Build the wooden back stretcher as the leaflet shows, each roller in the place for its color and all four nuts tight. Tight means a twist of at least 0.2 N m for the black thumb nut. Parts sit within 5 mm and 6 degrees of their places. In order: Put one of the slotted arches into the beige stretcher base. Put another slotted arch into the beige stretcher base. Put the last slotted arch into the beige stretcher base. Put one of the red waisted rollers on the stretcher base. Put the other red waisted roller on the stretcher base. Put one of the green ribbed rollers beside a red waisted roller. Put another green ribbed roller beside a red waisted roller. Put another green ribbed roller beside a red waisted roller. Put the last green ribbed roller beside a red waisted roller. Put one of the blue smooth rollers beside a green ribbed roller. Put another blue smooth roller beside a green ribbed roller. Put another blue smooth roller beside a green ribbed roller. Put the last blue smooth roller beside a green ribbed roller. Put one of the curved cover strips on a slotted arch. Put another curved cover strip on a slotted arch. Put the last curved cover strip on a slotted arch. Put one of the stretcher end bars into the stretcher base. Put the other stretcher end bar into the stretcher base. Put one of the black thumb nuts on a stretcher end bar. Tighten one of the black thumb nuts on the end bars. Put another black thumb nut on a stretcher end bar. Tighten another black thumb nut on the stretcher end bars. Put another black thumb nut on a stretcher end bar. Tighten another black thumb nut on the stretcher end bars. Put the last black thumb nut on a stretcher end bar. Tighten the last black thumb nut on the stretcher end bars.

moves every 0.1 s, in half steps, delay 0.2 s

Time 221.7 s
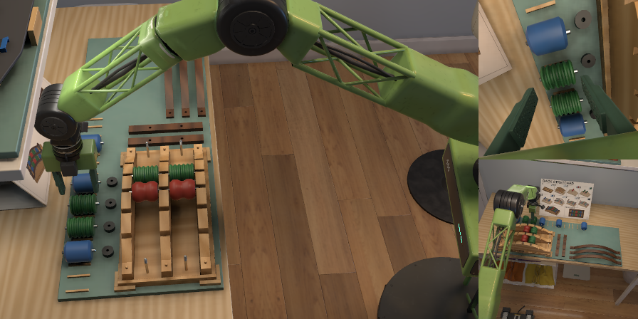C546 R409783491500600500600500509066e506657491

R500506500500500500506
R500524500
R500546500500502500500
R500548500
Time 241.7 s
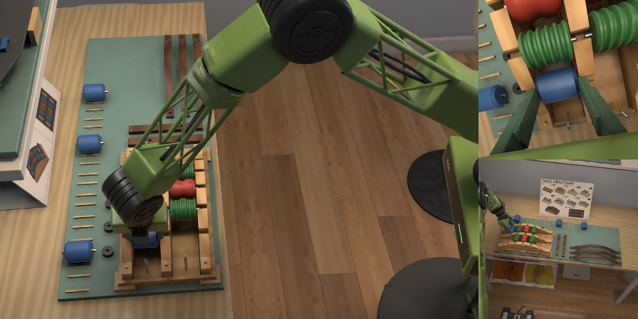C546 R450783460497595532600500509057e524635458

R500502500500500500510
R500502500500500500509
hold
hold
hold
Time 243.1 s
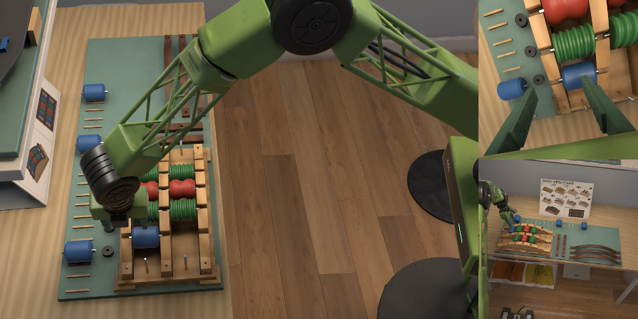C546 R436774459498598522600500509066e521637464

R416516494480498499500
R428528493481498501500
R449538496486500500500
R472542498490500500500
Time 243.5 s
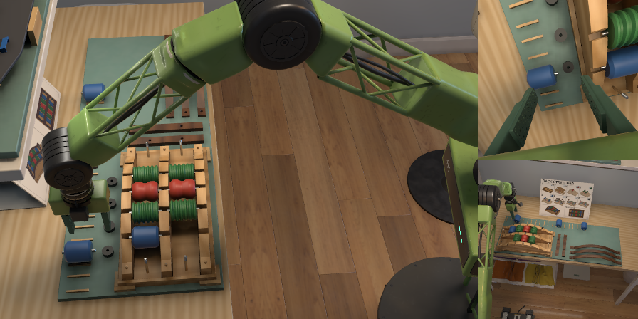C546 R418776458500600507600499509066e511650469

R489528498494500502500
hold
hold
hold
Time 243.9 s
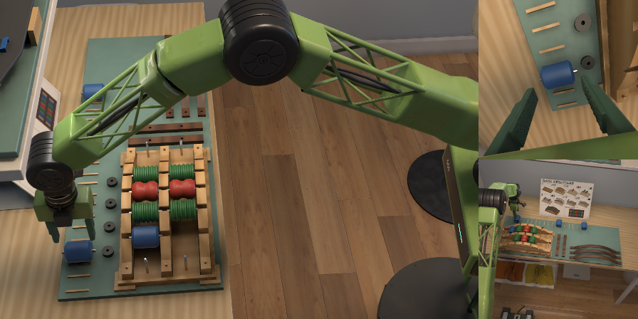C546 R412783457500600500600500509066e508656470

hold
hold
R500526500500500500506
R500548500
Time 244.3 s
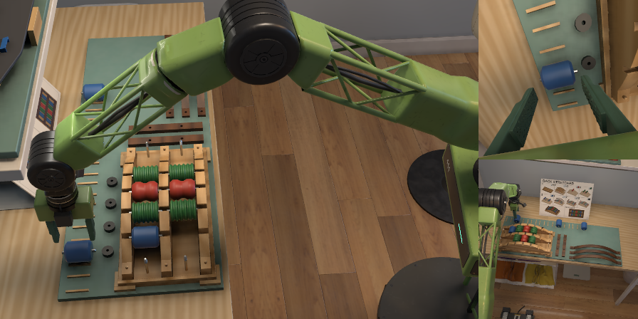C546 R412783457500600500600500509066e508656471

R500550500
R500532500
R500516500
R500508500
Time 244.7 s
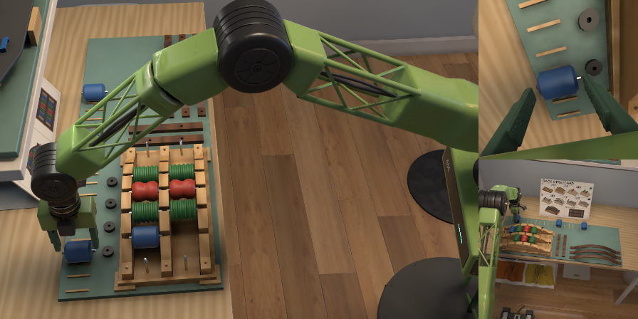C546 R412791457500600500600500509072e505660470

hold
hold
R500500500500500500475
R500498500
hold
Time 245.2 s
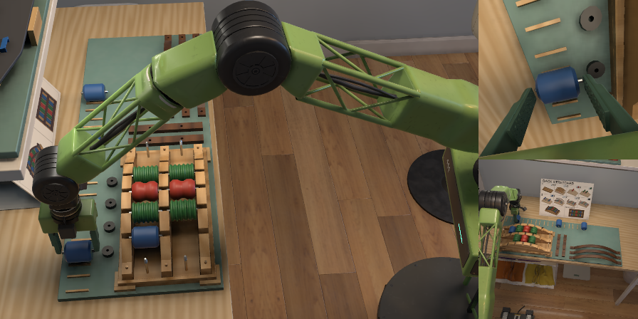C546 R412793457500600500600500509072e505662470

hold
hold
hold
hold
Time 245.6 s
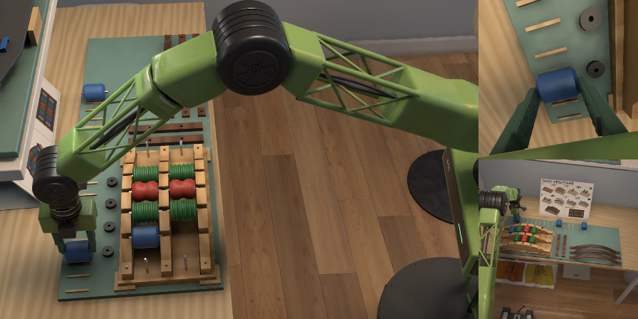C546 R412793457500600500600500509057e505662470

hold
R500476500
R502450499
R513426501504500499500
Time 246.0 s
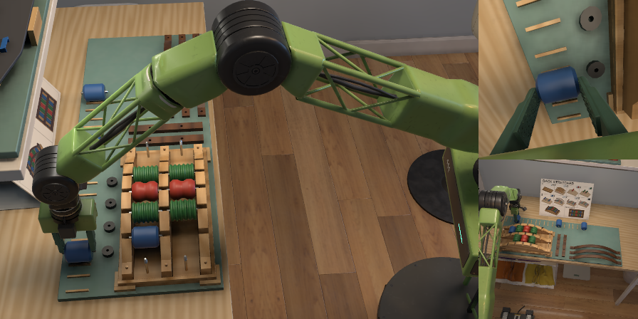C546 R412791457500600500600500509057e505660470

R525420505509500499500
R548424506510500500500
R569438506513500501500
R584454506514500500500
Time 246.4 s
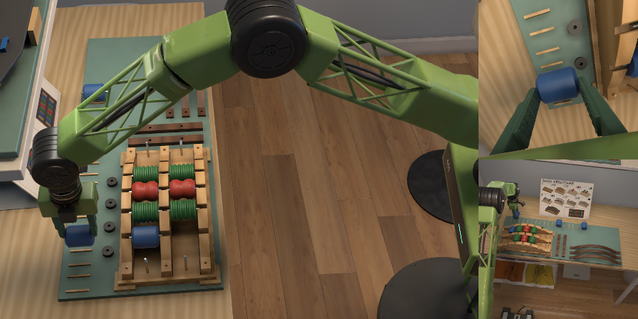C546 R416776458500600504600500509057e510652470

R591468506514500500500
R593480509514500500500
R595488508514500500500
R597494507514500500500
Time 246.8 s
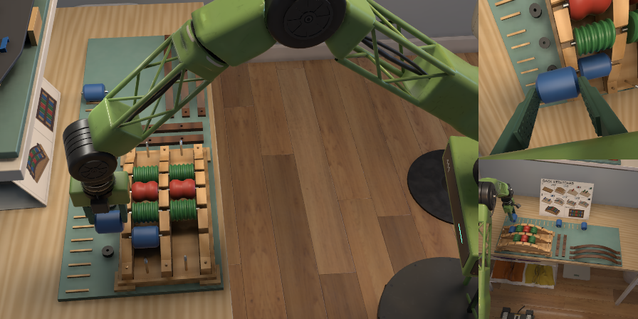C546 R435767460498599514600500509057e523634467

R597498507514500500500
R597502507514500500500
R594510506513500501500
R577530506510500500500
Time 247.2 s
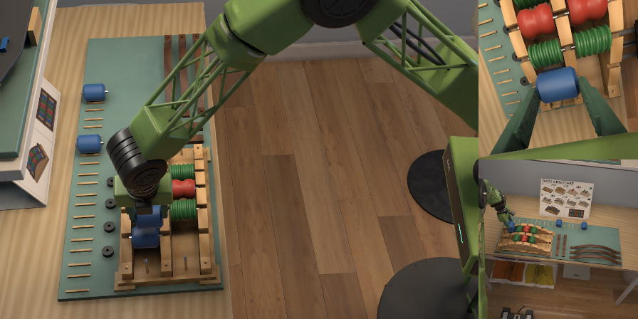C546 R459767461497597526600500509057e537620463

R554548504509500499500
R526552502
R508540502
R501522502
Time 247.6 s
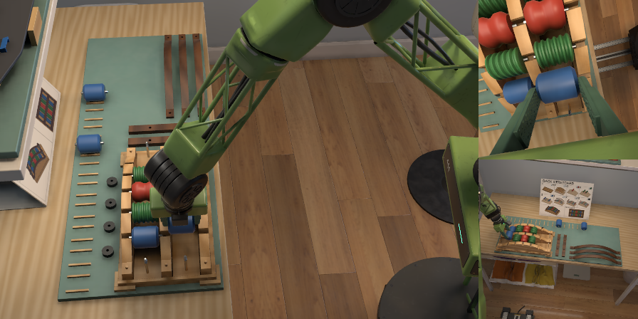C546 R471775462497595532600500509057e537620459

hold
hold
hold
R502508499
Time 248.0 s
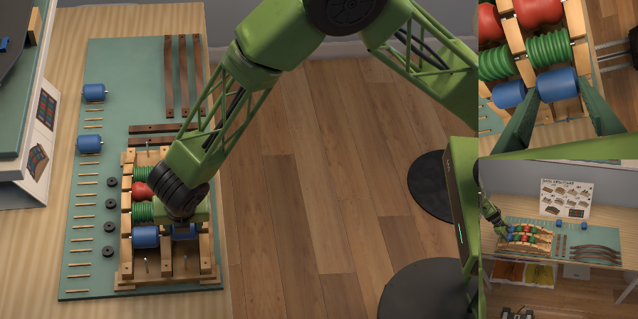C546 R471778462497595532600500509057e535622459

R502514499
R500516500501500502500
R500516500
R500516500
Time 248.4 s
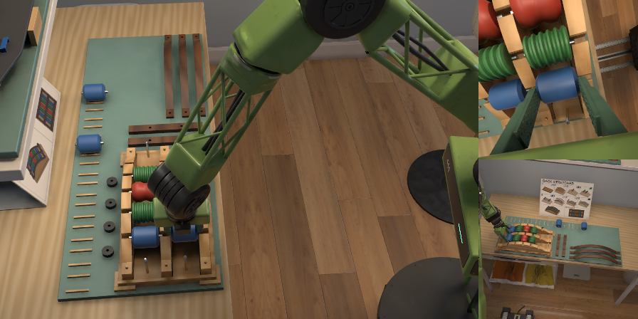C546 R471780462497595532600500509057e535623459

R500516500
hold
R500502500
hold
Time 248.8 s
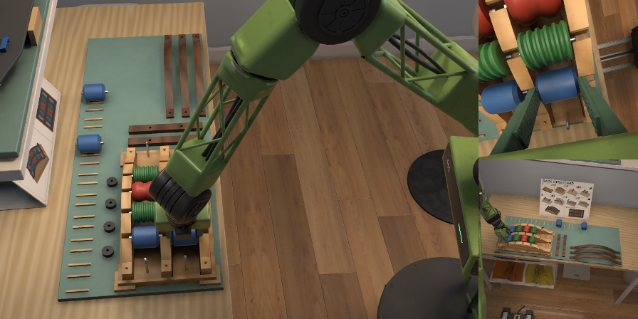C546 R471783462497595532600500509057e533625458

hold
R500502500500500500510
R500502500500500500509
hold
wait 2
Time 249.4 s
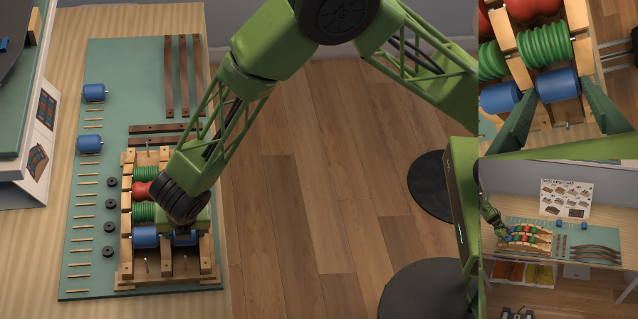C546 R471784462497595532600500509066e533626458

hold
hold
hold
hold
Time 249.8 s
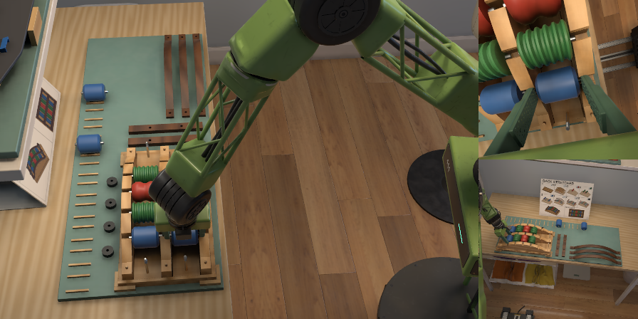C546 R471784462497595532600500509066e533626458

R500476500
R496452505
R480440523497500499500
R459444547494500499500
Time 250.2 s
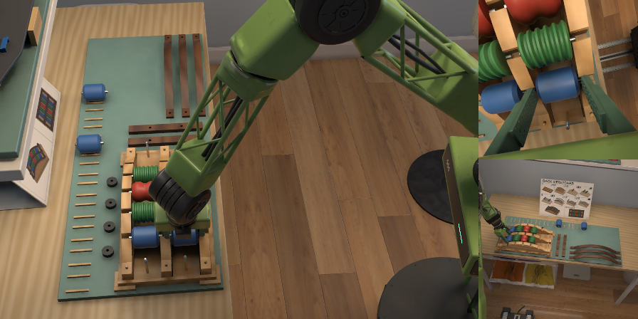C546 R471782462497595532600500509066e534624458

R444464567492500498500
R435484578492500498500
R430500582492500498500
R430500582491500501500
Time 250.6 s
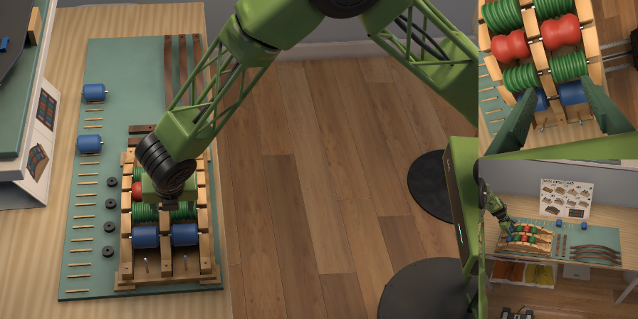C546 R464770472497596529600500509066e536620468

R430500582491500501500
R431500583490500500500
R431502581490500500500
R431502581490500500500
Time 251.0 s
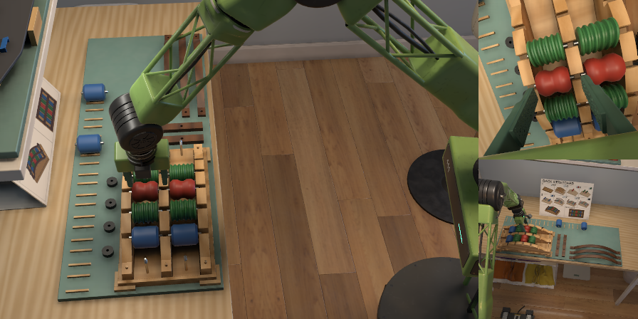C546 R446770492498598521600500509066e527627486

R431502581490500500500
R430502582491500501500
R430500582491500501500
R430500582490500500500
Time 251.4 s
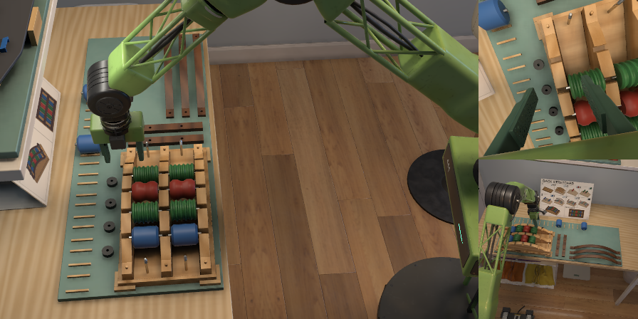C546 R433770508500599514600499509066e522633496

R431506583490500500500
R431510581491500501500
R435522576493500500500
R442538568493500500500
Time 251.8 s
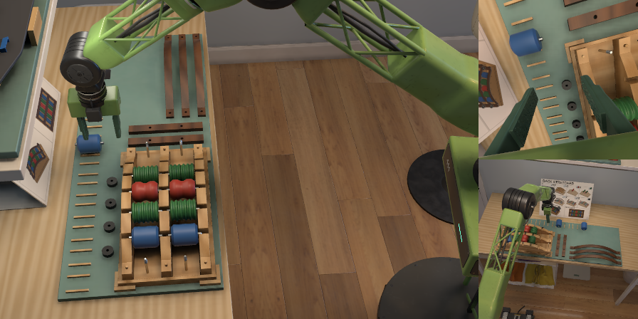C546 R417771526500600506600499509066e514646510

R459554547494500502500
R480554523
R493534507498500501500
hold
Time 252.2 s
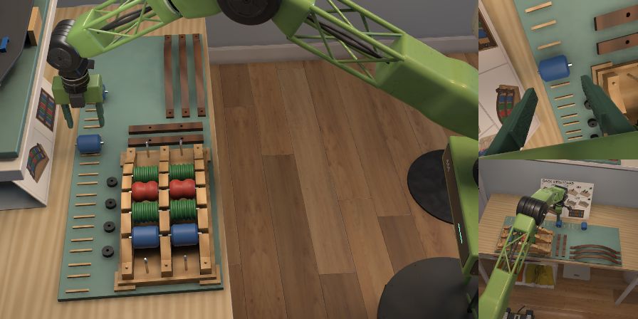C546 R405780542500600500600500509066e505665522

hold
hold
hold
hold
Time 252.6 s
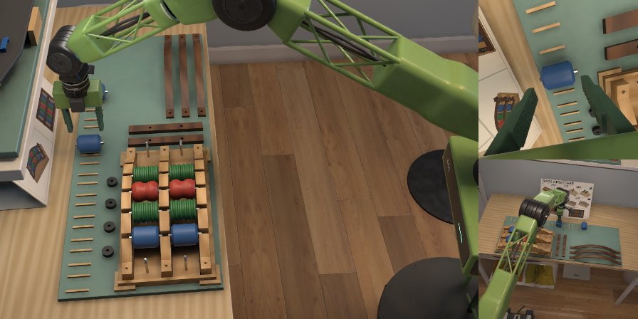C546 R404783542500600500600500509066e504665522

R500526500500500500506
R498550501
R498552501
R500532500
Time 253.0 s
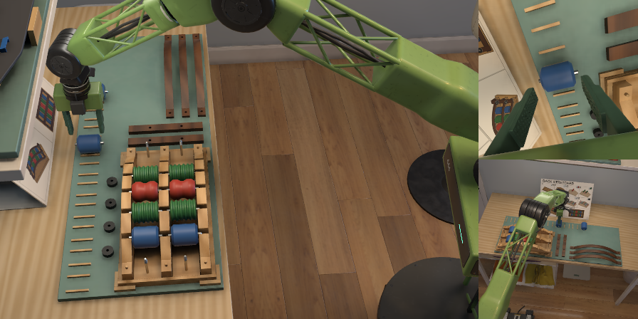C546 R404788542500600500600500509072e503669522

R502516499
hold
R500498500
hold
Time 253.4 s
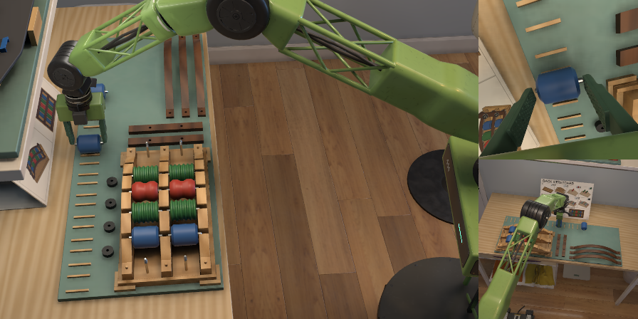C546 R404793542500600500600500509072e502671523

R500500500500500500475
hold
hold
hold
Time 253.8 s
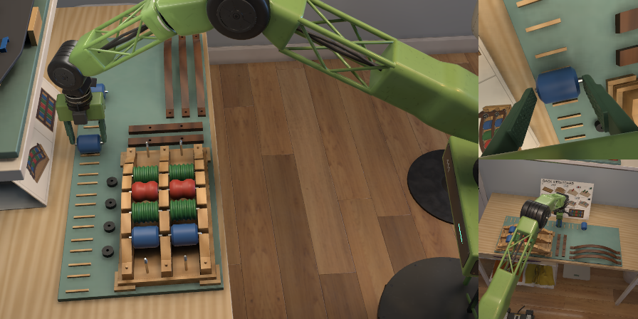C546 R404793542500600500600500509065e502671523

hold
hold
hold
hold
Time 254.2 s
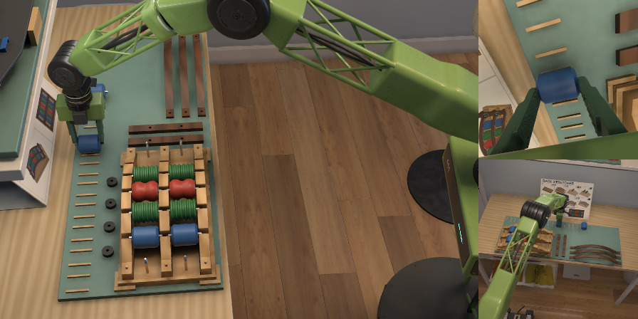C546 R404793542500600500600500509057e502671523

R500476500
R502450499
R515424490494500499500
R531416479487500499500
R556424465482500498500
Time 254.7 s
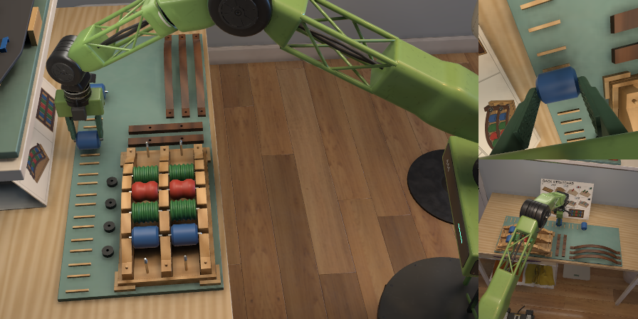C546 R404787542500600500600500509057e503668522

R576446451481500496500
R588468445481500496500
R594478443479500497500
R594488443479500497500
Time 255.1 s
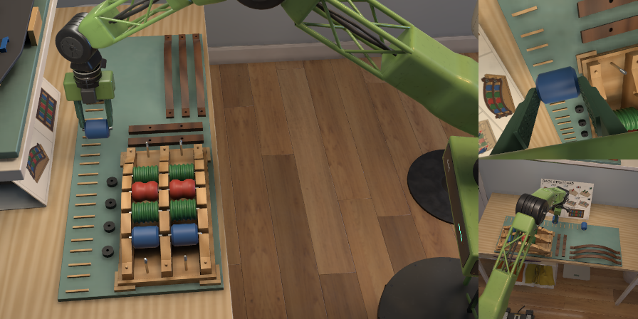C546 R418771533501599487600500509057e515646521

R593498444481500496500
R582516449483500497500
R565532461486500497500
R537542480
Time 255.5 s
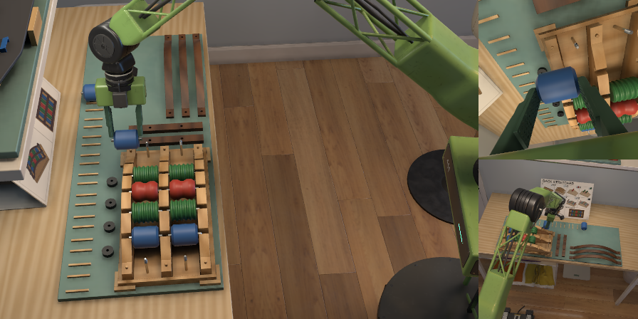C546 R436769522502597474600500509057e523636520

R513540494496500498500
R502524499
hold
hold
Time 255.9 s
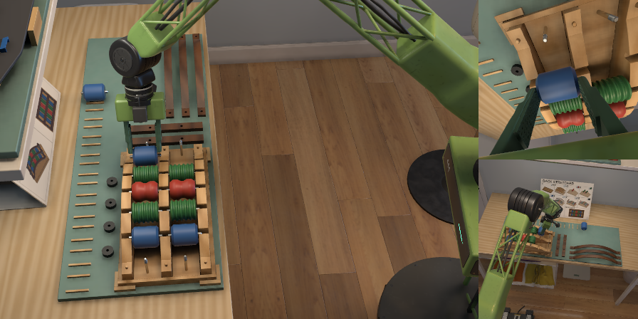C546 R445778516503594467600499509057e522636520

hold
R502508499
R501514497
R501516497499502503500
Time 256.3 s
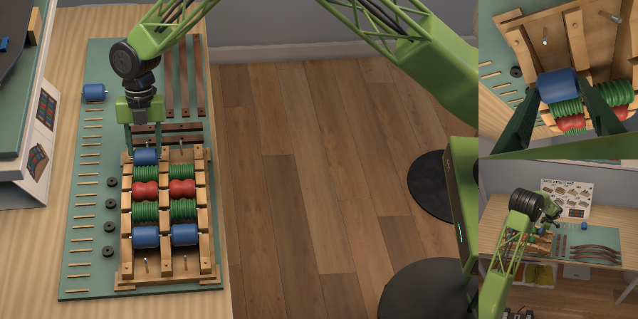C546 R445778516503594467600499509057e522636520

R500516500
R500516500500500500500
R499518498
hold
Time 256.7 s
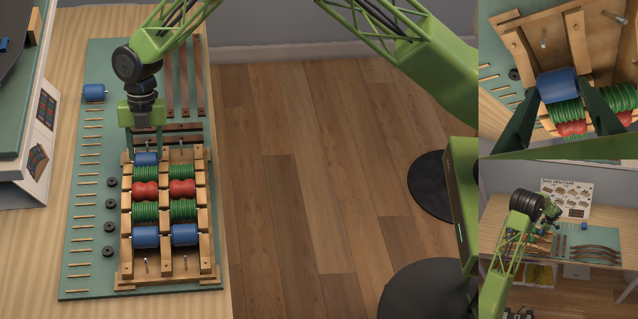C546 R445781516502594467600501508057e522637520

R500500500
hold
hold
R500500500500500500510
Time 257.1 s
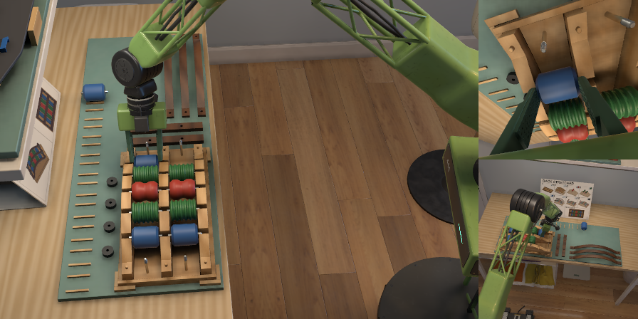C546 R445783516503595468600500508057e520639520

R500500500500500500509
hold
hold
hold
